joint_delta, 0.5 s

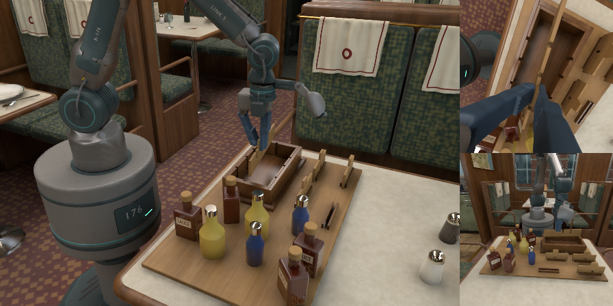R joints -29 17 115 0 48 103, 439 227 140, 0 0 -100, 96 27 0, 5. Torso joints 49. Base. Camera 901 -526 619, -52 69 -50, 80 60 -1

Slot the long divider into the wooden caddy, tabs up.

R495504516499482569495 B500500500
